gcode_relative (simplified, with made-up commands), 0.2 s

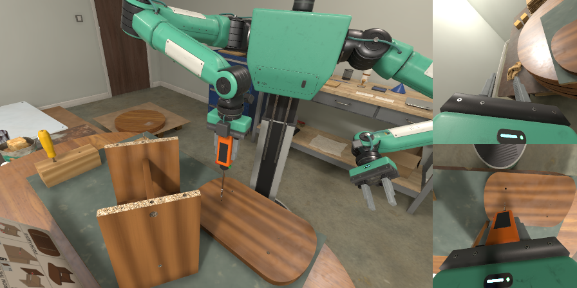R 531 -85 407, -2 0 -100, 9 100 0, 42. L 482 343 351, 94 17 -29, -13 -61 -78, 40. Base. Camera 1054 76 772, -80 -29 -53, -38 92 6

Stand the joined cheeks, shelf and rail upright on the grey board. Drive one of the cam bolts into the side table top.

T1 G91 G1 X0.0 Y0.0 Z0.0 A0.0 B0.0 C0.0 S31.7
T2 G91 G1 X-0.2 Y-0.3 Z0.2
